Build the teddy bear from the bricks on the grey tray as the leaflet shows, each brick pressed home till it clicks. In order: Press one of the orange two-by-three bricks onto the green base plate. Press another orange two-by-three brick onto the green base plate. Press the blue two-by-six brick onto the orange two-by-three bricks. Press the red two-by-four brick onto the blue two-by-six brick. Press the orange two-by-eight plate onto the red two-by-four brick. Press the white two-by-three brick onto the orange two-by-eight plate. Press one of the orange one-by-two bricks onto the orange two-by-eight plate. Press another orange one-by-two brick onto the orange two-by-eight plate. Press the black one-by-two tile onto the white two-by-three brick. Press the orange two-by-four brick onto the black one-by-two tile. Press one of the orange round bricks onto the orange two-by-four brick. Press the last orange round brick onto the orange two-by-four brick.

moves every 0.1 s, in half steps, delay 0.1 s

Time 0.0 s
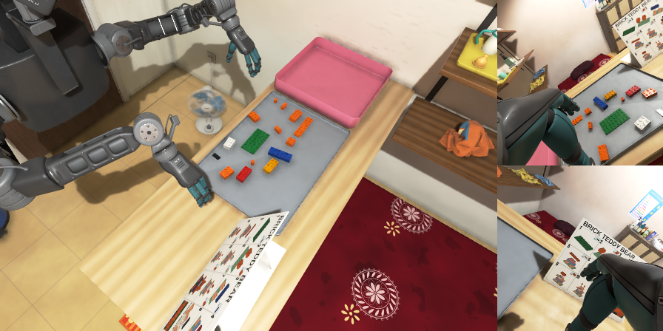C556 R469692359500600500578500438096t515488623i521606624m504606625r487607622e366659340 L504676479501600501421500562096t515512623i521394624m504394625r487393622e445681556

hold
B500500497
B500501488
B500503475
B500504461
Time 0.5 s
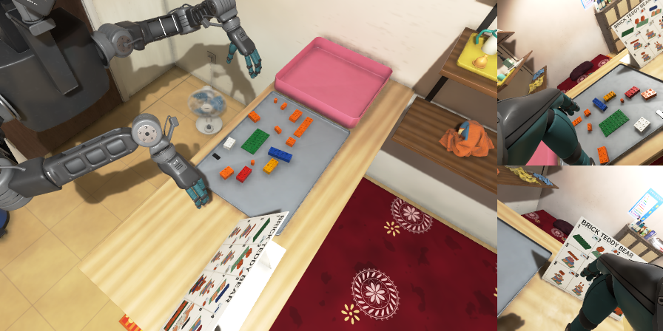C556 R467692356500600500577500436096t515488623i521606624m504606625r487607622e365659340 L505676476501600501423500563096t515512623i521394624m504394625r487393622e446681555

B500505449
B499506438
B499507430
B499507423
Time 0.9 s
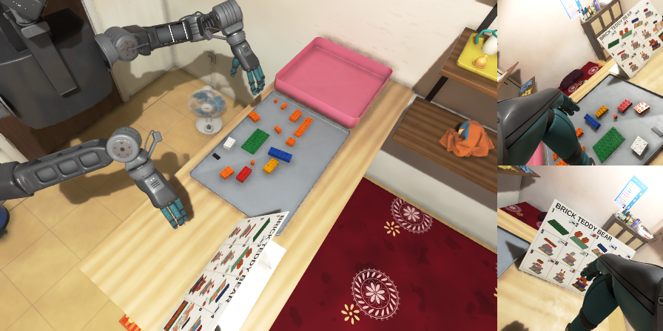C556 R452692341500600500567500425096t515488623i521606624m504606625r487607622e350659340 L507676454501600501433500574096t515512623i521394624m504394625r487393622e460681542

B499508419
B498508417
B497508417
B496507419
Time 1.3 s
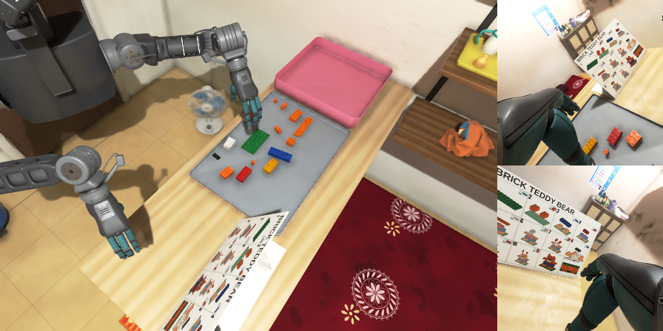C556 R425692322500600500548500412096t515488623i521606624m504606625r487607622e326659344 L504676419501600501451500587096t515512623i521394624m504394625r487393622e477681517

B497507424
B497506431
B497505439
B497504449
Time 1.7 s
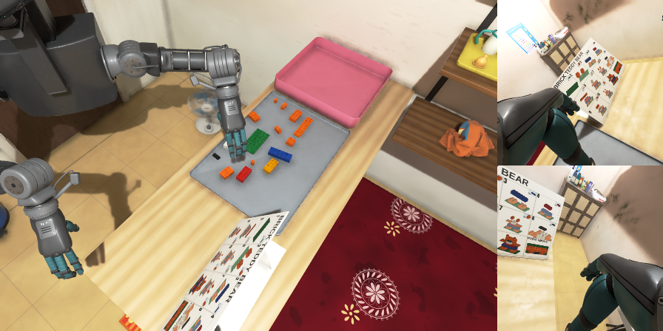C556 R397691311500600500529500404096t515488623i521606624m504606625r487607622e303659353 L494676390501600500470500595096t515512623i521394624m504394625r487393622e488680490

B498503461
B498502474
B499501487
hold
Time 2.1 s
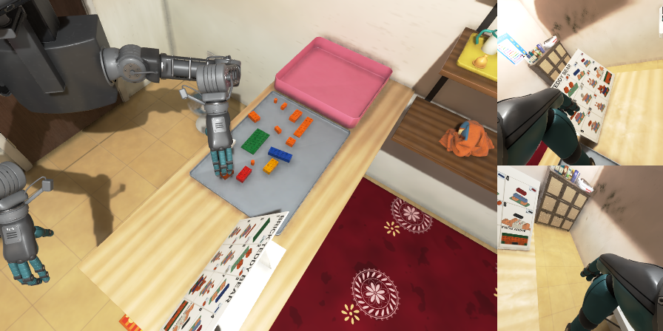C556 R382692308500600500519500402096t515488623i521606624m504606625r487607622e292659360 L487676377501600500480500598096t515512623i521394624m504394625r487393622e491681474

hold
hold
hold
hold
hold
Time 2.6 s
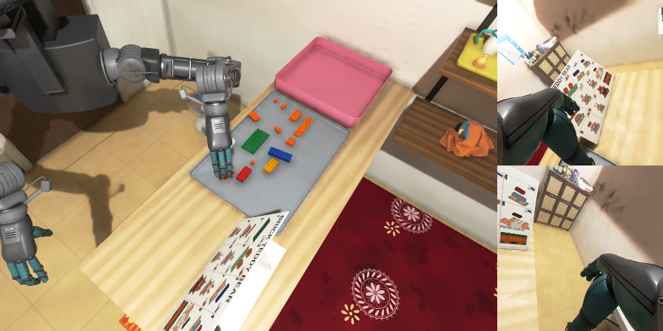C556 R382692308500600500519500402096t515488623i521606624m504606625r487607622e291659361 L487676377501600500480500598096t515512623i521394624m504394625r487393622e491681473

Li501500500m501500500r500516501
Li502500500r500543492
Li502500500m502500500r502562465
Lr503548448
hold
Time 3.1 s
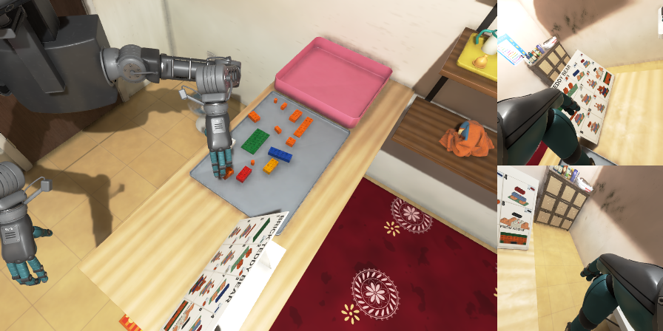C556 R382692308500600500519500402096t515488623i521606624m504606625r487607622e291659361 L487676377501600500480500598096t515512623i523395624m505394625r488438612e491681473

Lr501504480
Lr500501493
Lt500497501i501504501m500504500r500499495
L502510512500506500500t500488501i501515501m500512500r500499497
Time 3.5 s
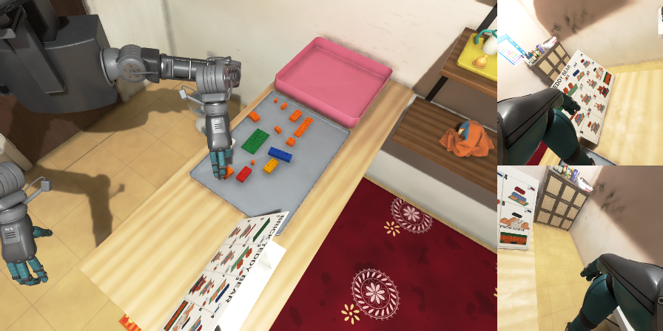C556 R382692308500600500519500402096t515488623i521606624m504606625r487607622e291659361 L487676377501600500480500598096t515512623i523394624m506394625r490461569e491681473

L507524530500512500500m500512500
L511546550500524500500t500487500i500511500m500512500
L516560566500536500500t500497500i499500500m500502500
L518572574502548500500t500483500i499508500m500509499r500500498e457602523
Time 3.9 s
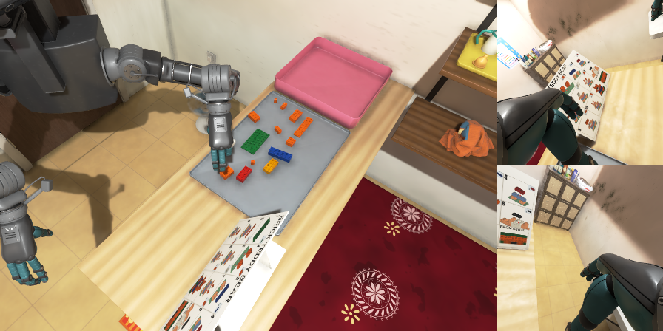C556 R382692308500600500519500402096t515488623i521606624m504606625r487607622e291659361 L488680382501600499488501599077t515500624i524410625m506407625r490460566e489693473

L518578576502558500500t500496500i500501500m500501500r500500499e461568549
L518586574502564500500t501485500i500507500m500507500r500500498e466542563
L518590568502566500500t500505500i500498500m500500501r500500501e472524567
L513598554502564500500i500498500e477512561
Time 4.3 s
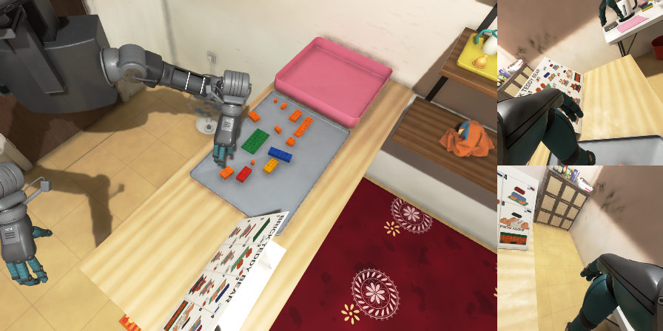C556 R381692308500600500519500402096t515488623i521606624m504606625r487607622e291659361 L491696396501600500526500597062t515489625i524414626m506412625r490460565e480709481

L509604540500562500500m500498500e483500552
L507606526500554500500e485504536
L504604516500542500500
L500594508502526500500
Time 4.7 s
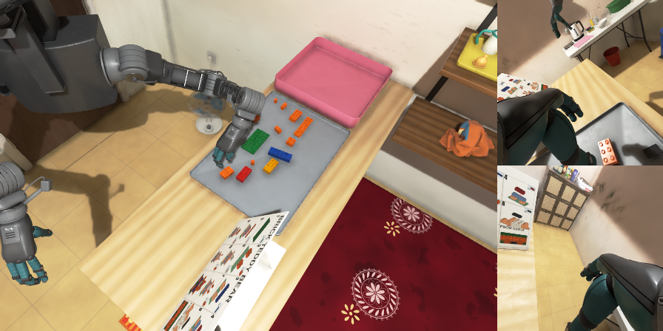C556 R382692308500600500519500402096t515488623i521606624m504606625r487607622e291659361 L493716405501600500564500577067t515494625i523412626m506412625r490460566e476711491

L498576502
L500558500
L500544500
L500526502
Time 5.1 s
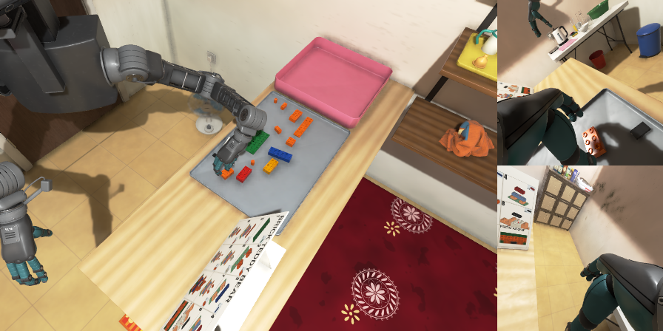C556 R381692308500600500519500402096t515488623i521606624m504606625r487607622e291659361 L493732406500600500572500569068t515494625i523412626m506412625r490460566e473715493

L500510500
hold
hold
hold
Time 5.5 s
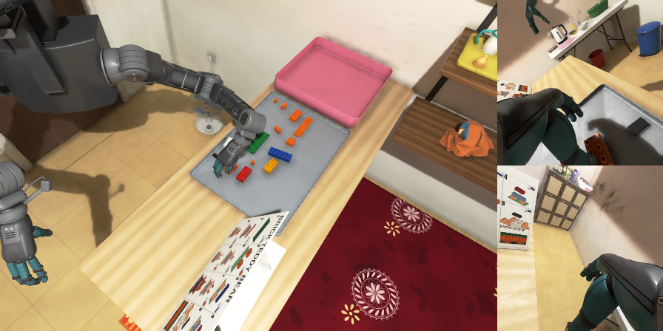C556 R381692308500600500519500402096t515488623i521606624m504606625r487607622e291659361 L493736406500600500572499569068t515494625i523412626m506412625r490460566e472716494

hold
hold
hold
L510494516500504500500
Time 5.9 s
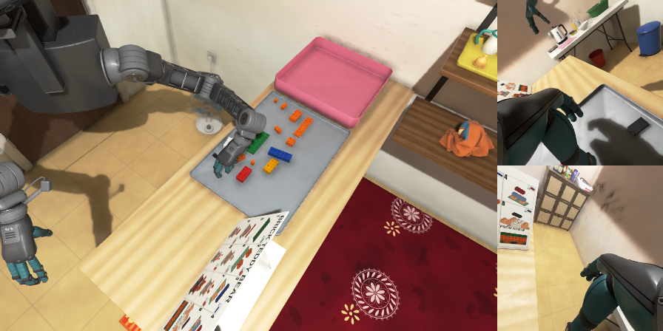C556 R381692308500600500519500402096t515488623i521606624m504606625r487607622e291659361 L493736406500600500572499569068t515494625i523412626m506412625r490460566e472716494

L521488534500508500500
L533484555500512500500e501484522
L538484565500516500500e507466534
L538488565500516500500e511456538
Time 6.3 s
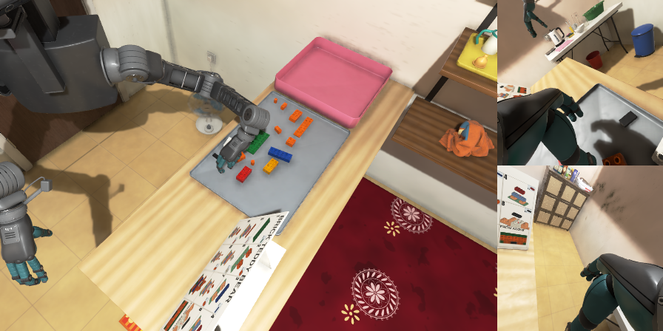C556 R381692308500600500519500402096t515488623i521606624m504606625r487607622e291659361 L497734412501600500575500566068t515494625i523412626m506412625r490460566e472715495

L533494555500514500500e509460534
L523510537e507466528
L512520520502504500500e505470524
L504518508e502482514
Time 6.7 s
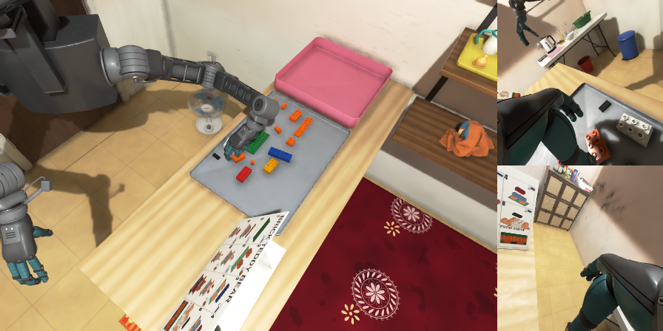C556 R382692308500600500519500402096t515488623i521606624m504606625r487607622e291659361 L504734423500600500581500559068t515494625i523412626m506412625r490460566e474706504

hold
hold
hold
L502526502500502500500t500489500i500511500m500512500
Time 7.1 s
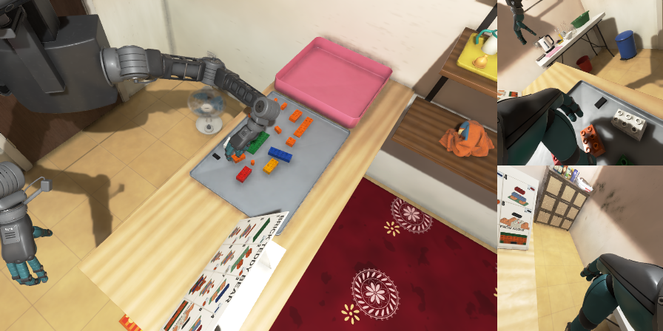C556 R381692308500600500519500402096t515488623i521606624m504606625r487607622e291659361 L504735424500600500581499558068t515494625i523412626m506412625r490460566e474705504

L502546504
L502544504t500489500i500511500m500512500
L500522502t500490500i500507500
Lt500501500i500506500m500501500
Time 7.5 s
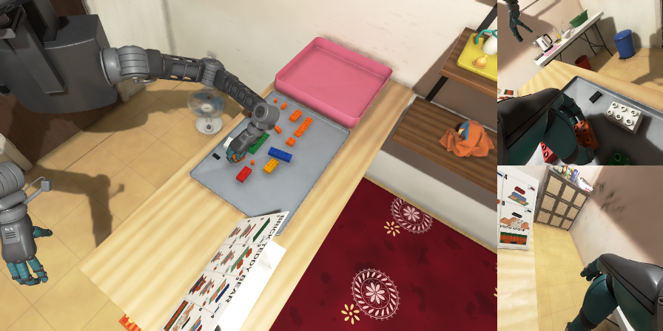C556 R381692308500600500519500402096t515488623i521606624m504606625r487607622e291659361 L504742424500600500582500557046t515484625i524423626m506423626r490460566e473706504

L500502500500500498500t500495499i500504499m500504499
Lt502478494i499512497m500513496r500500498
Lt504461487i498519495m500519493r500500497
Lt504458485i498521495m499520493
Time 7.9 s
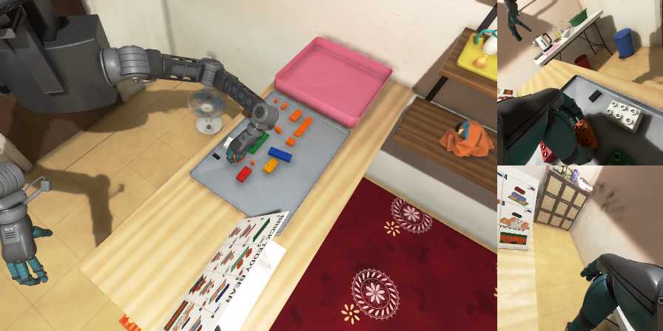C556 R381692308500600500519500402096t515488623i521606624m504606625r487607622e291659361 L504742424501600500582499557043t515483624i524426625m506425625r490460565e472706505

Lt504457484i498523494m499522492r500500497
Lr500500497
L500488500t504460485i498522494
L500470502t503463487i498520495m499520494r500500497
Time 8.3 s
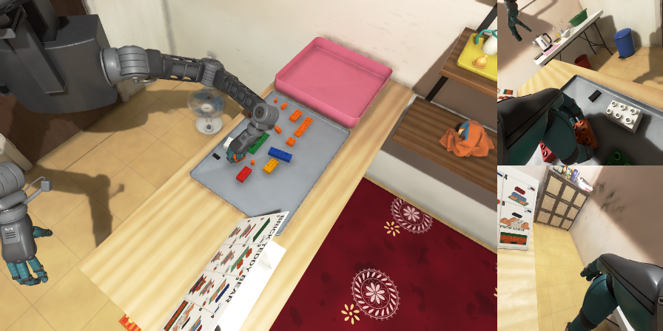C556 R382692308500600500519500402096t515488623i521606624m504606625r487607622e291659361 L504742424501600500582499557041t515482624i524426625m506425625r490460561e472706505

L506452506500490500500t503466490i498518496m499518495
L512448512500472500500t503469491i498517496m499517495r500499497
L518456518500450500500t502471492i498516497m500516495e477510527
L521474522500434500500t502473493i498515497m500514496r500499498e465518535
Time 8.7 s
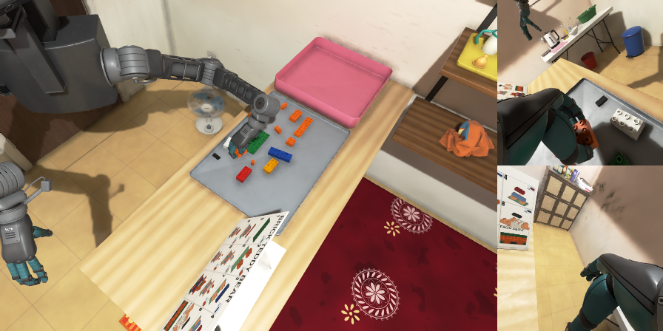C556 R382692308500600500519500402096t515488623i521606624m504606625r487607622e291659361 L506733426501600500574499567042t515482624i524426625m506425625r490459558e472706505

L523488521500426500500t502475494i498514497r500499499e455524537
L520496520498422500500r500499499e449528535
L520498520498422500500t502474494i499514497r500499499
L520502520500422500500t502471493i499515497m499515496
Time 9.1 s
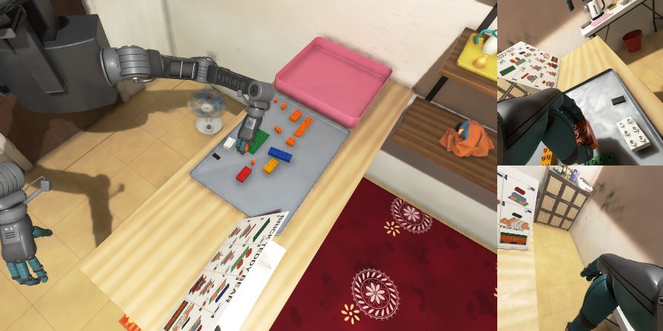C556 R382692308500600500519500402096t515488623i521606624m504606625r487607622e291659361 L510731430501600500531500595042t515483624i523426625m506426625r490458556e464711512

L520502520500424500500t502469492i499516497m499515495
L518502518500424498500t503468491m499516495
L518504518500424498500
L518506518500422500500t502469491m500515495
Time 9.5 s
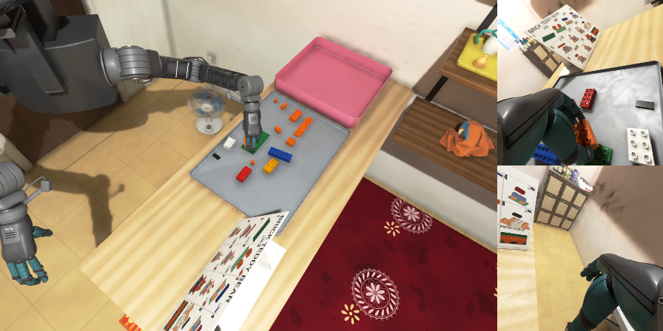C556 R382692308500600500519500402096t515488623i521606624m504606625r487607622e291659361 L514731434501600500479500598042t515483624i524426626m506426625r490457556e454715517

L520508520498422500500
L523510521498424500500t502470492
L518518520500432500500
L514526512500448500500
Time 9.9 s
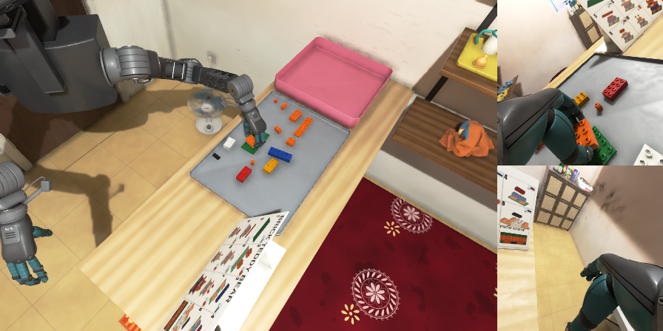C556 R381692308500600500519500402096t515488623i521606624m504606625r487607622e291659361 L519733438500600500432500573042t515483624i524426626m506426625r490457556e448719519

L508526506500468498500t502472493i498514497m499514496
L502514502500486498500
L500504502
hold
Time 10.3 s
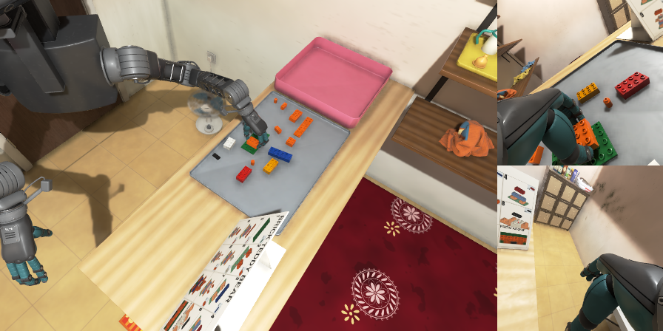C556 R381692308500600500519500402096t515488623i521606624m504606625r487607622e291659361 L520737439501600500419501558042t515483624i523426626m506426625r490457556e445722518

hold
L500508498500500502500
L500514498
L500514498498502502500
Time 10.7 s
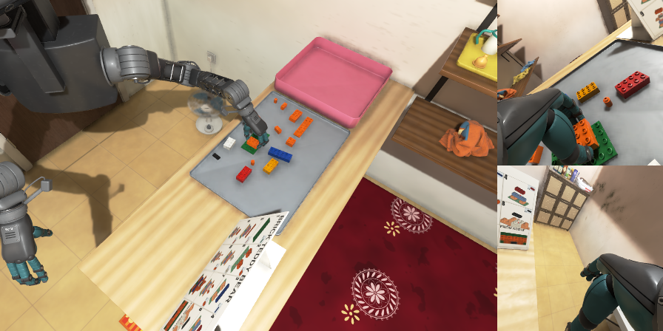C556 R382692308500600500519500402096t515488623i521606624m504606625r487607622e291659361 L520738439500600500418500558042t515483624i523426626m506426625r490457556e445722518

L498510500
L498508500500500502500
L500506500e502494504
L500504500e502494504
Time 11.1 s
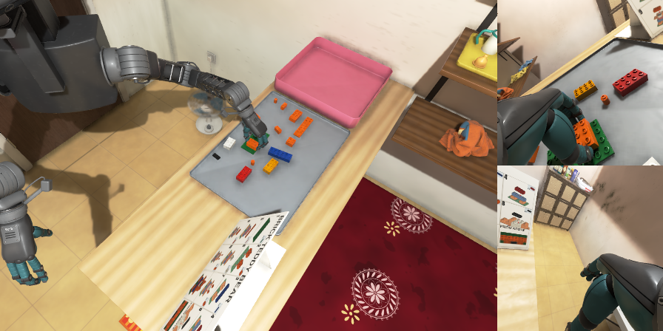C556 R381692308500600500519500402096t515488623i521606624m504606625r487607622e291659361 L520740439499600499419500558042t515483624i523426626m506426625r490457556e444722518

hold
hold
L500510500
L498518502
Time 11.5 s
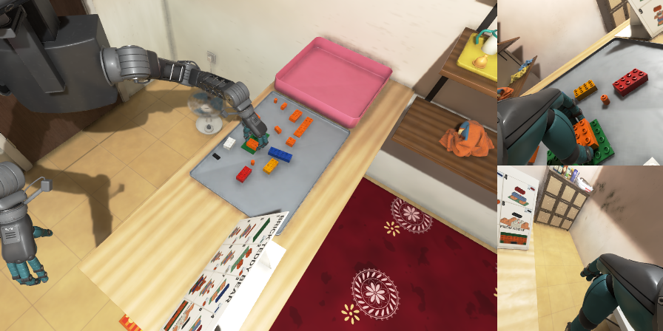C556 R382692308500600500519500402096t515488623i521606624m504606625r487607622e291659361 L520740439499600499419500558042t515483624i523426626m506426625r490457556e444721519

L496522502
L494526504502500502500t502470492i499514497m500514496
L492526504502500504500t502467491i499516496m500515495
L492528506
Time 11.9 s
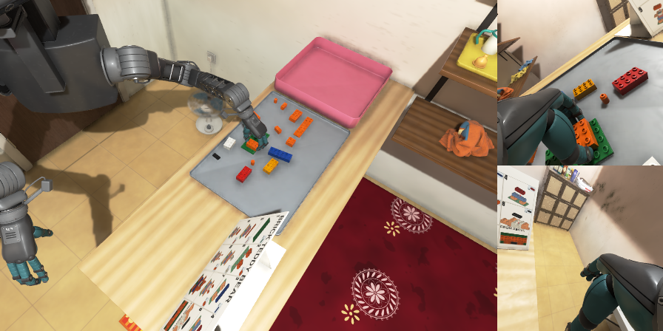C556 R382692308500600500519500402096t515488623i521606624m504606625r487607622e291659361 L520741439500600499419500558042t515483624i523427625m506427625r490457556e443722519

L490528506t503465490i498518496m500517495
Lt503463489i498518496m500517495
L492520504t503462488i498519495
L494514502m499518494
L496508502500500502500
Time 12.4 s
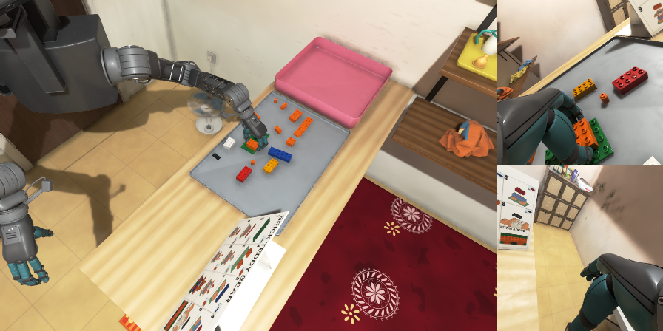C556 R382692308500600500519500402096t515488623i521606624m504606625r487607622e291659361 L520741439499600499419500558041t515483624i523427625m506427625r490457556e444722519

L498504500500500500500t503463489i498518496m499517495
hold
L498504500t503466490i499517496m500516495
Lt503467491i499516496m500515495
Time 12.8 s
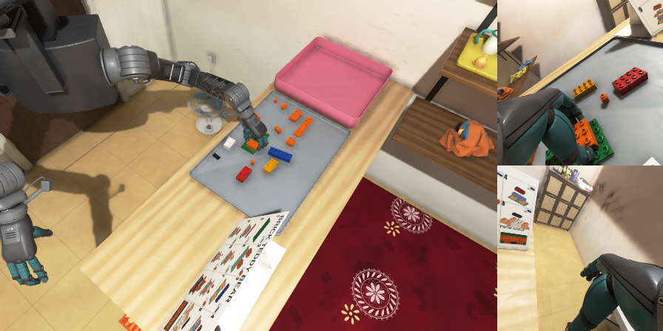C556 R382692308500600500519500402096t515488623i521606624m504606625r487607622e291659361 L520741439499600499419500558042t515483624i523427625m506427625r490457556e444722519

Lt502469491
Lt502470492i499515497m500514496
Lt501484497i499508498m500507498
Lt500499500i500500501m500501500
Lt500502500i500498500m500498500
Lt500504500i500496500m500496500
Lt500508499i500491499m500490500r500501502
Lt500506500i500491500m500490500r500501505
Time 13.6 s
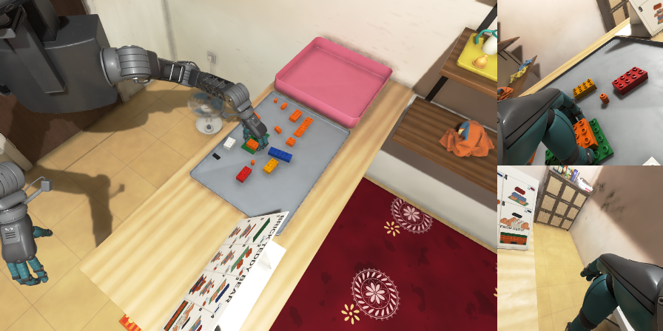C556 R382692308500600500519500402096t515488623i521606624m504606625r487607622e291659361 L520742439499600499419500558047t515486624i524424626m506424625r490457556e444722519

Lt500503500i500495500m500495500r500502508
Lt500499500
Lt500498500r500501505
hold
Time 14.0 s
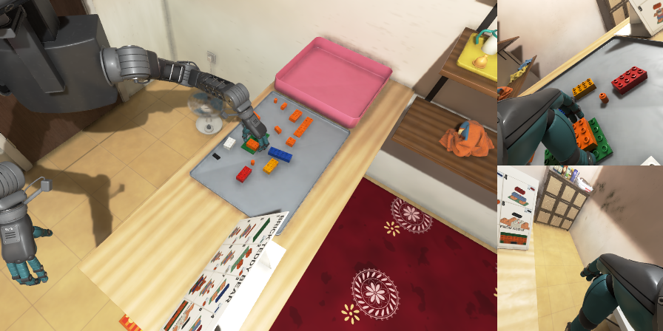C556 R382692308500600500519500402096t515488623i521606624m504606625r487607622e291659361 L520742439499600499419500558061t515491624i524416625m506416625r490460563e444722519

hold
L500480504t500504500i500495500m500496500r500500501
L502460514
L503452542500506500500t500504500m500496500
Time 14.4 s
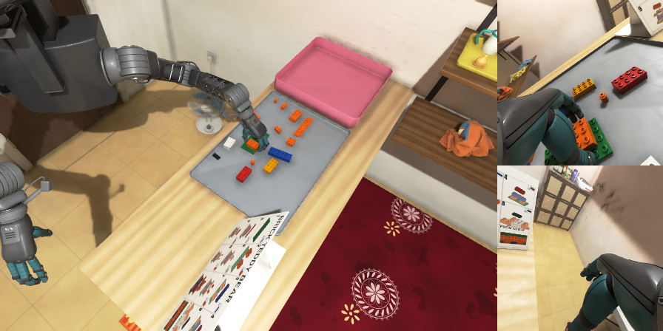C556 R381692308500600500519500402096t515488623i521606624m504606625r487607622e291659361 L519741439499600499419500558060t515491624i524416625m506416625r490460566e444722519

L504460574500512500500i500499500
L502474600500518500500
L503484610502522498500
L505490610502524498500e456500521
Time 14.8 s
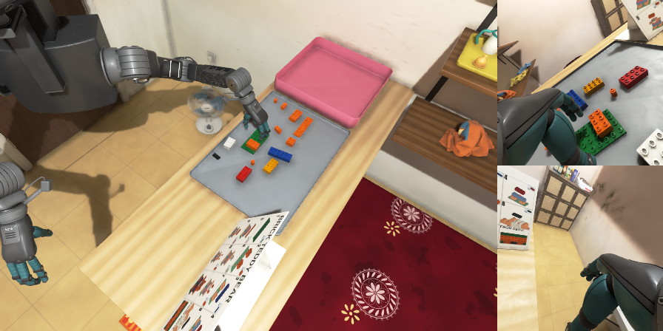C556 R382692308500600500519500402096t515488623i521606624m504606625r487607622e291659361 L520733452499600499423500564068t515494624i524412625m506412625r490460566e440719523

L505494604502524498500e466512505
L504502590500520500500e474510503
L504508574500514500500e480500506
L503518552500508500500
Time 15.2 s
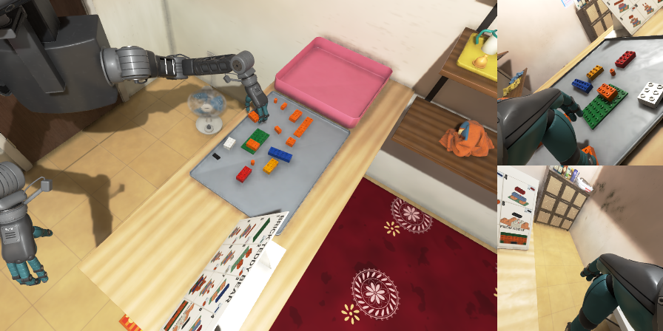C556 R382692308500600500519500402096t515488623i521606624m504606625r487607622e291659361 L521731472501600500435500576068t515494624i524412625m506412625r490460566e432720526

L501524530502504500500
L500518510
L500508502
hold
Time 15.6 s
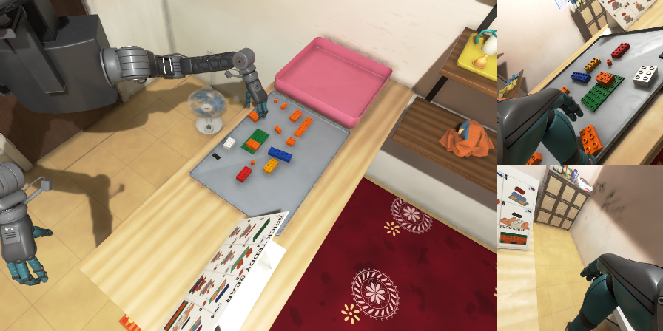C556 R381692308500600500519500402096t515488623i521606624m504606625r487607622e291659361 L521735480501600500438500578068t515494624i524412625m506412625r490460566e429720527

hold
L500526500t500487500i500512500m500512500
L498548500498500500500
L498546500t500488500i500511500m500512500
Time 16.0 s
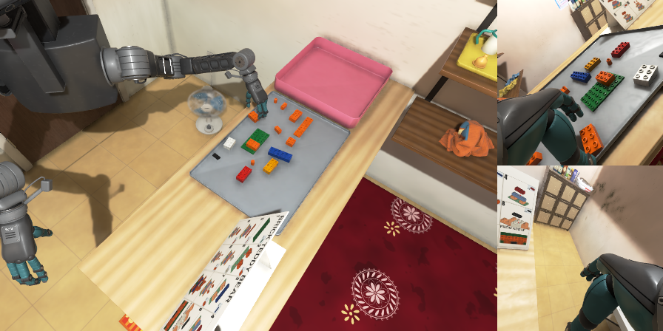C556 R382692308500600500519500402096t515488623i521606624m504606625r487607622e291659361 L522736480501600501438500578063t515492624i524414626m506414625r490460566e429721527

L498522500t500499500i500501500m500503500
L500508500t501490499i499506499m500505499r500500499
Lt502473493i499513497m500512496r500500497
Lt503458486i498521495m499519493
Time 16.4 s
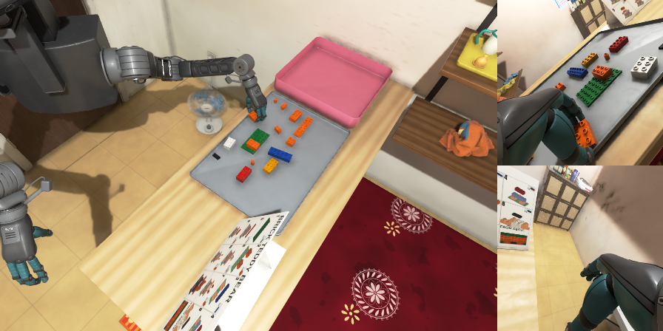C556 R382692308500600500519500402096t515488623i521606624m504606625r487607622e291659361 L522742479501600500438501578046t516484624i524423625m506423625r490460566e427723526

Lr500500497
Lt503457484i498523495m499520494r500500497
hold
Lt502457484r500500497
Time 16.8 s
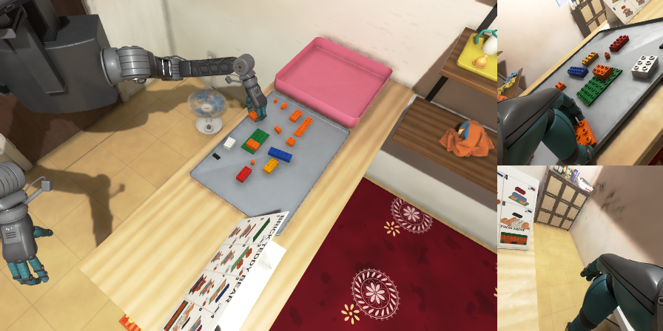C556 R382692308500600500519500402096t515488623i521606624m504606625r487607622e291659361 L522742480500600500437500578042t516482624i523425625m506426624r490460562e427722526

L498498498t501460486i499521495m500518494r500499497
L498480498t501463488i499519495m500516495
L500460490500500500500t500467490i499517496m500515496r500499498
L505442478500498500500t501470491i499515496m500513496r500499498
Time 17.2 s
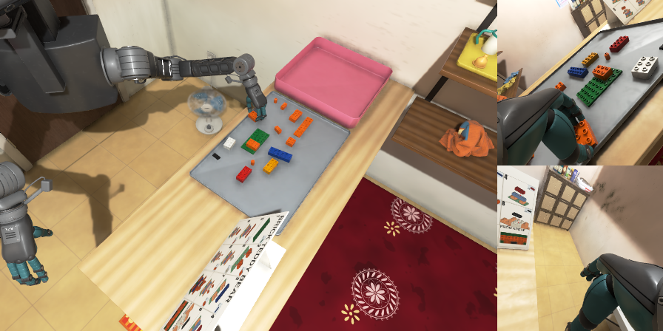C556 R381692308500600500519500402096t515488623i521606624m504606625r487607622e291659361 L521741479500600500437500578042t515482624i524425625m506426625r490459558e428722526

L515448454500490500500t502472492i499514497m500513496
L522468427500480500500t502473493i499513497m500512496r500499499
L524490411500474500500t502474494m499512497r500499499
L524502409500472500500t503472493m499513496
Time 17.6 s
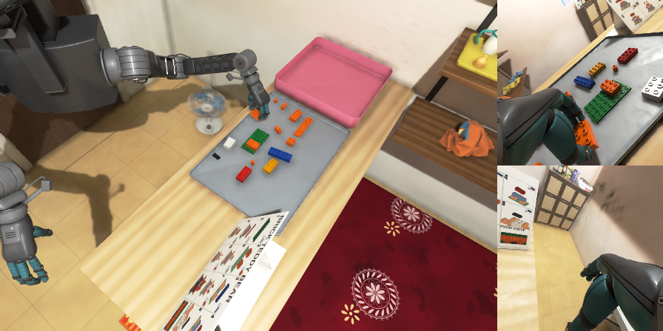C556 R382692308500600500519500402096t515488623i521606624m504606625r487607622e291659361 L524731471500600500432500573042t514482624i524426625m507425625r490458556e435720525

L520510421500476500500t503470492i498514497
L518514438500482498500t504468491m500514496
L513520458500488498500t504467490i498516496m499515495
L505526476t504465489m499516495
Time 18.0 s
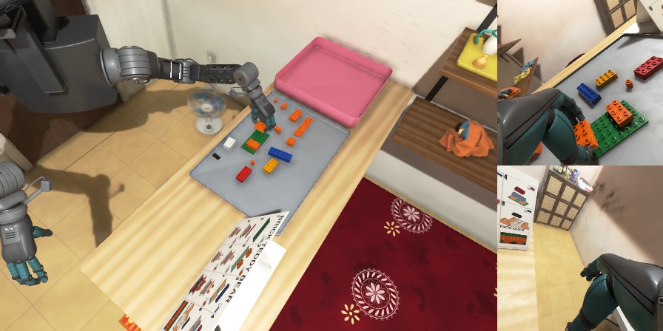C556 R382692308500600500519500402096t515488623i521606624m504606625r487607622e291659361 L528733455500600501421500561042t514482624i523426625m506425625r490457556e443721520

L502524490
L500514496498498500500i499517496
hold
L500500500500500500500
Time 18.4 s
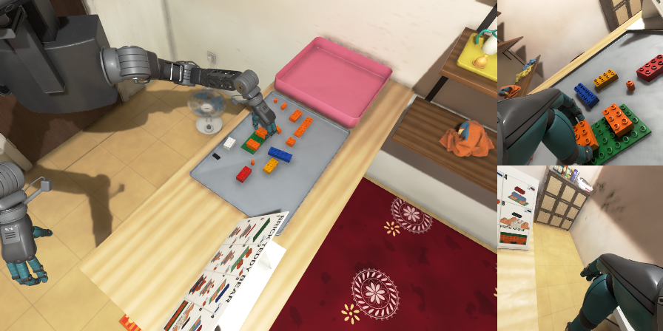C556 R381692308500600500519500402096t515488623i521606624m504606625r487607622e291659361 L529737452500600500419500558042t514482624i523425625m506425625r490457556e444722519

hold
hold
L500504498
L498510496500500502500t504466490
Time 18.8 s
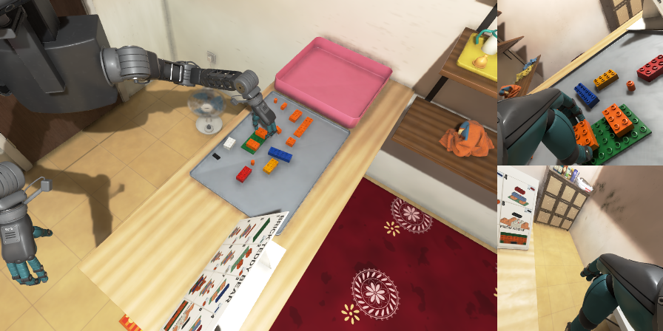C556 R382692308500600500519500402096t515488623i521606624m504606625r487607622e291659361 L529737452500600500419500558042t514482624i524426625m506425625r490457556e443723519

L498512496
L498510498
L500506500t504467491i499516497m500515496
L500506502502500500500
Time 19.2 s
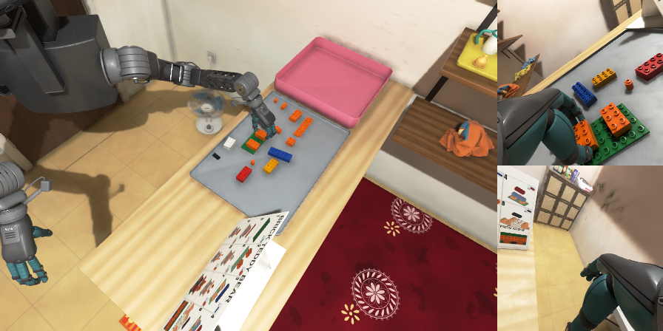C556 R381692308500600500519500402096t515488623i521606624m504606625r487607622e291659361 L529739451499600500419499558042t514482624i524426625m506425625r490457556e443723518

hold
hold
L498510502500500502500t503469492i498515497m499514496
L496518502
